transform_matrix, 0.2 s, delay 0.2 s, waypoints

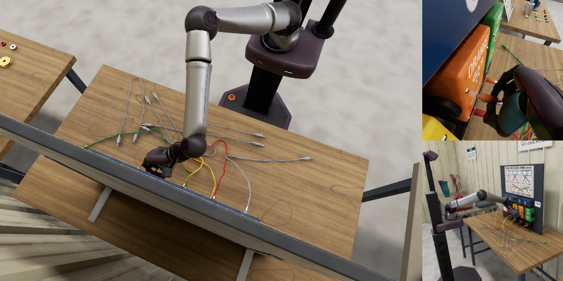R 722 -220 143, 44 -3 -90, -5 -100 0, 2, tips 18 33 107, 19 57 109, 7 45 62, -10 43 56, -22 42 51. Base. Camera 837 43 998, -34 -14 -93, -39 92 0
matrix: 0.899 -0.053 0.435 0.722 -0.047 -0.999 -0.026 -0.220 0.436 0.003 -0.900 0.143; gripper: 0.002; thumb: 0.018 0.033 0.107; index: 0.019 0.057 0.109; middle: 0.007 0.045 0.062; ring: -0.010 0.043 0.056; little: -0.022 0.042 0.051
base: 0.000 0.000 0.000

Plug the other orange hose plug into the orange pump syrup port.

matrix: 0.883 -0.054 0.466 0.735 -0.049 -0.999 -0.023 -0.219 0.466 -0.003 -0.885 0.145; gripper: 0.000; thumb: 0.020 0.055 0.094; index: 0.023 0.036 0.094; ring: -0.010 0.041 0.057; little: -0.021 0.041 0.052
